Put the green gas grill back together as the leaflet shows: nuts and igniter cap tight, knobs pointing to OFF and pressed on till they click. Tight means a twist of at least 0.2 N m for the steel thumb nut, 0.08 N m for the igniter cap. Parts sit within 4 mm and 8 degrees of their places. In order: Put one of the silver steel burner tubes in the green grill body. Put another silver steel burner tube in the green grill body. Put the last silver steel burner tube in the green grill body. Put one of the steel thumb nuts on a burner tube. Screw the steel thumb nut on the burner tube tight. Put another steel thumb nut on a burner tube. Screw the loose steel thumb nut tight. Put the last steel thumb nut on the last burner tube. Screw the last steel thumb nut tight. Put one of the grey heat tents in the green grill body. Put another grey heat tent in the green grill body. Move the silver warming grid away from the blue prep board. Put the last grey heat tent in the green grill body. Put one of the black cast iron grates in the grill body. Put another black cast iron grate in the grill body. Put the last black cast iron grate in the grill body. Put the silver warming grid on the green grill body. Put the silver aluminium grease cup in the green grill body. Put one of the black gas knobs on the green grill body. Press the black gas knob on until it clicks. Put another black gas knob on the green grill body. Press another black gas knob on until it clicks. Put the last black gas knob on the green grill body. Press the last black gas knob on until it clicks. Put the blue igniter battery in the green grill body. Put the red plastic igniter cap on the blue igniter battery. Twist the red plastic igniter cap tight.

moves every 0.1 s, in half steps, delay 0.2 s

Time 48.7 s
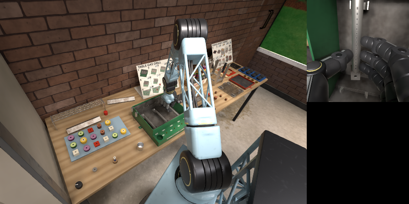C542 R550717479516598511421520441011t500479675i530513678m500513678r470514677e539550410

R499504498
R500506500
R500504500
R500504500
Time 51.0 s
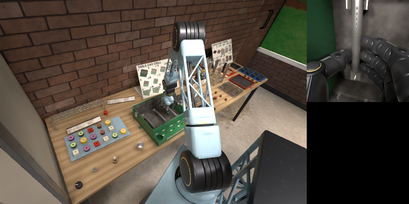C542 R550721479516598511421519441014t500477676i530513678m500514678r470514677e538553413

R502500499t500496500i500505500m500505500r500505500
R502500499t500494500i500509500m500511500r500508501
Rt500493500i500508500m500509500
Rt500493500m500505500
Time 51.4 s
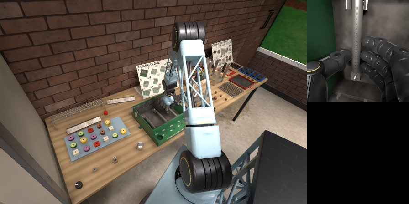C542 R550721479516598511421520441016t500476675i530516678m500516678r470517677e538554413

R502490501t500493500r500502500
R502474501
R502456501r500501500
R501442502t500501500
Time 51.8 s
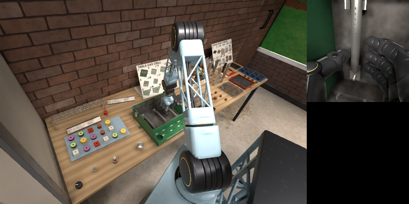C542 R550721478517598511421520441030t500471675i530524678m500524678r470523678e537553412

R500438500t500504500
R498440501t500506500
R498456501
R500478500
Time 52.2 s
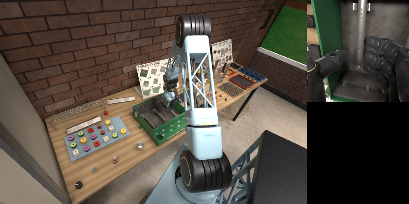C542 R551710479516598511421520442032t500469676i530524678m500524678r470524678e540546407

hold
hold
hold
Rt500489502i500492498m500492498r500492498
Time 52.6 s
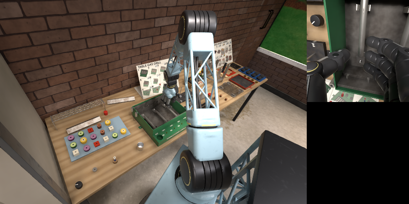C542 R550704478516598511421519441028t500473675i530524678m500524678r470524678e542542403

Rt500486502i500492497r500492497
Rt500487502i500492497m500493498r500492497
Rt500488501i500492497m500493498r500492497
Rt500489500i500492497m500494499r500492497
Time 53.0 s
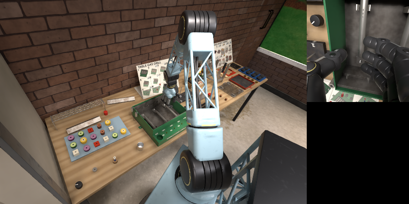C542 R550704479516598511421519441031t500464677i530517676m500518676r470517676e542542403

Rt500490500i500492497m500494499r500492497
Rt500490499i500492496m500494498r500492496
Rt500491499i500492496m500494498r500492496
Rt500491498i500492496m500494498r500492496
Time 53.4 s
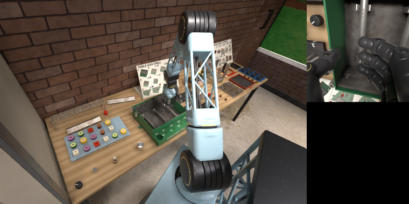C542 R550704479516598511421519441036t500452678i530508672m500511675r470508672e542542403

Ri500493496m500494499r500493496
Rt500496499i500493496m500496499r500493496
Ri500493496r500493496
R499496502i500493495r500493495
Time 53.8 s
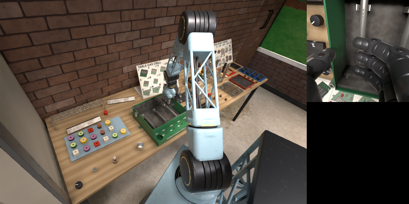C542 R550704479516598511421519441038t500443676i530499667m500503673r470498667e542542403

R495482510i500493495r500493495
R486466525500502500500i500495496r500493495
R473464552498506501500i500496496r500494495
R460474576498508501500r500496496
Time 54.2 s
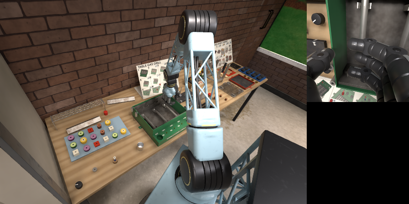C542 R550701480516598511421519442038t500442676i530490662m500502672r470490661e542541403

R451484596499510502500i500498497r500497497
R447488605501510502500i500499497r500498497
R446490608501512502500i500499497
R444498606501510502500i500499497r500499497
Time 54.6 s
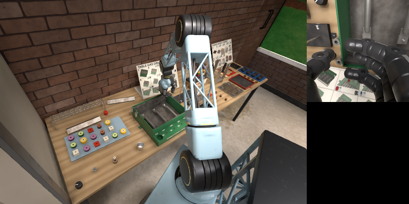C542 R541696497516598509417518447038t500442676i530487658m500502672r470485657e540546407

R448518601501510502500i500499497r500499497
R455540588502508501500
R469560559502506501500r500499497
R484568530r500499497
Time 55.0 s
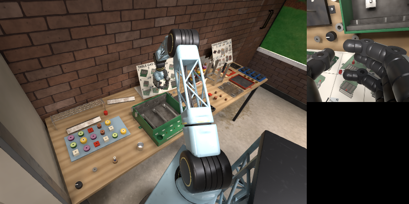C542 R530697519515599507413516453038t500442676i530485654m500502672r470483653e535563418

R495560510r500499497
R501544502r500499497
R502522499502500499500r500499497
R501506498r500499497
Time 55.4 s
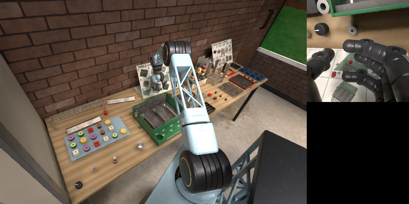C542 R526710526515599507412516455038t500442676i530485653m500502672r470482649e533578426

hold
hold
R514508485500516500500r500500499
R526520474500530500500e488496495
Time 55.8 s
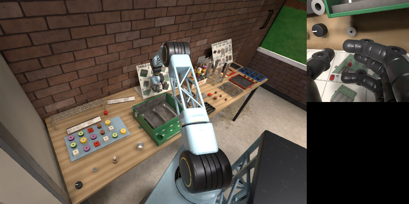C542 R526712526515599507412517455038t500442676i530485653m500502672r470481646e532579426

R522542475500526500500
R511562486500514500500
R505568494
R501556498
